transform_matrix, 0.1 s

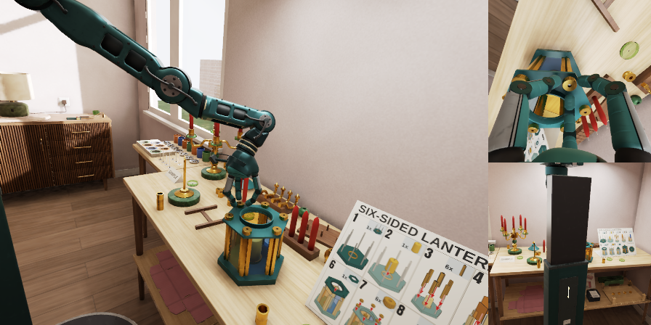R 439 -339 181, 6 0 -100, 100 -7 6, 32, tips 0 -24 153, 20 12 153, -21 12 152. Base. Camera -92 -797 544, 72 62 -33, 67 -73 9
matrix: 0.074 0.995 0.065 0.439 0.997 -0.074 0.002 -0.339 0.007 0.065 -0.998 0.181; gripper: 0.032; thumb: 0.000 -0.024 0.153; index: 0.020 0.012 0.153; middle: -0.021 0.012 0.152
base: 0.000 0.000 0.000

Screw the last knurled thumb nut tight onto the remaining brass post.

matrix: -0.350 0.936 0.021 0.440 0.937 0.350 0.007 -0.339 -0.001 0.022 -1.000 0.176; gripper: 0.031; index: 0.021 0.012 0.153
